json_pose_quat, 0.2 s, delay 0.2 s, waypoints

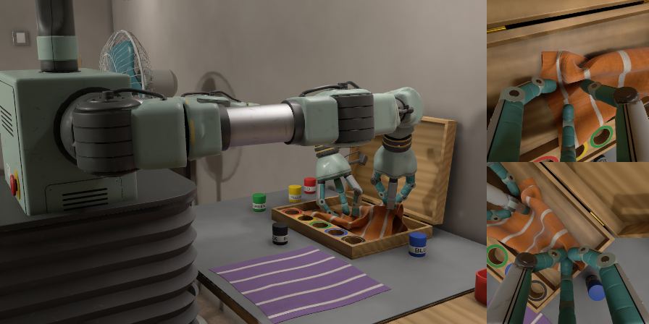R 706 -106 88, 22 26 -94, 25 -95 -20, 3, tips 0 -10 145, 9 3 145, -8 2 144. L 696 42 25, 10 -33 -94, 28 -90 35, 41, tips 0 30 147, 25 -13 146, -24 -13 146. Base. Camera -166 -958 451, 48 85 -22, 87 -50 -1
{"right": {"position": [0.706, -0.106, 0.088], "rotation": [0.116, -0.978, -0.115, -0.127], "gripper": 0.003, "thumb": [0.000, -0.010, 0.145], "index": [0.009, 0.003, 0.145], "middle": [-0.008, 0.002, 0.144]}, "left": {"position": [0.696, 0.042, 0.025], "rotation": [0.175, 0.973, 0.146, 0.026], "gripper": 0.041, "thumb": [0.000, 0.030, 0.147], "index": [0.025, -0.013, 0.146], "middle": [-0.024, -0.013, 0.146]}, "base": [0.000, 0.000, 0.000]}

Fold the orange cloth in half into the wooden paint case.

{"right": {"position": [0.707, -0.106, 0.087], "gripper": 0.000, "thumb": [0.000, -0.004, 0.142], "index": [-0.004, -0.001, 0.138], "middle": [0.003, -0.002, 0.138]}, "left": {"position": [0.695, 0.044, 0.016], "rotation": [0.172, 0.974, 0.143, 0.025], "gripper": 0.015, "thumb": [0.000, 0.018, 0.142], "index": [0.010, -0.006, 0.141], "middle": [-0.009, -0.005, 0.141]}}
